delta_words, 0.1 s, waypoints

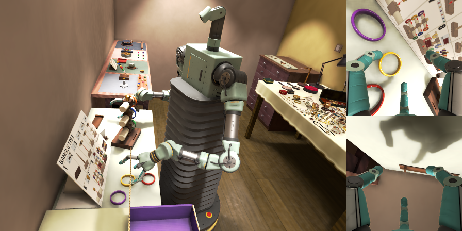R -313 802 1417, -76 64 11, -32 -21 -92, 104, tips 0 -60 147, 52 30 147, -52 30 147. L -127 812 831, -74 67 4, -67 -75 3, 104, tips 0 60 147, 52 -30 146, -52 -30 146. Base. Camera 890, 6 49 87, 99 -11 0

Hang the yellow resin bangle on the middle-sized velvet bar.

R near 1 open 1t500500500i500500500m500500500 L left 9 down 16 tipaway 0t500500500i500501501m500501501 B500501500
